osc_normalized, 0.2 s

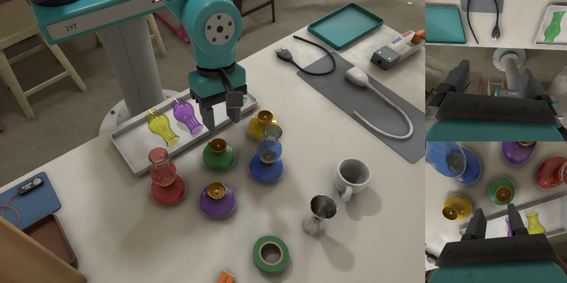R 677 30 90, 30 -9 -95, -1 -100 9, 43. L 492 309 237, 0 0 -100, 0 -100 0, 94. Camera 1047 -163 599, -53 24 -82, 46 89 -3

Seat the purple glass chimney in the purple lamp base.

[-0.054, -0.048, -0.035, 0.011, 0.230, 0.031, 0.08, 0.000, 0.000, 0.000, 0.000, 0.000, 0.000, -1.00]
